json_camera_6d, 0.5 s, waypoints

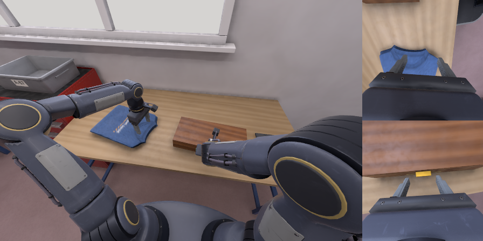R 133 155 659, 14 20 97, 96 20 -18, 70. L -198 27 697, 0 68 73, -36 68 -64, 80. Base. Head 8 47. Camera 1480, 0 -68 -73
{"right": {"position": [0.133, 0.155, 0.659], "rotation": [0.227, -0.960, 0.165, 0.964, 0.197, -0.179], "gripper": 0.070}, "left": {"position": [-0.198, 0.027, 0.697], "rotation": [0.931, 0.263, -0.252, -0.364, 0.681, -0.635], "gripper": 0.080}, "base": [0.000, 0.000, 0.000], "head": [0.140, 0.819]}

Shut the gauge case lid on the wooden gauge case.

{"right": {"position": [0.128, 0.135, 0.607], "rotation": [0.227, -0.960, 0.166, 0.964, 0.196, -0.180], "gripper": 0.070}, "left": {"position": [-0.198, 0.027, 0.696], "rotation": [0.931, 0.265, -0.253, -0.366, 0.680, -0.635], "gripper": 0.080}, "base": [0.000, 0.000, 0.000], "head": [0.141, 0.819]}
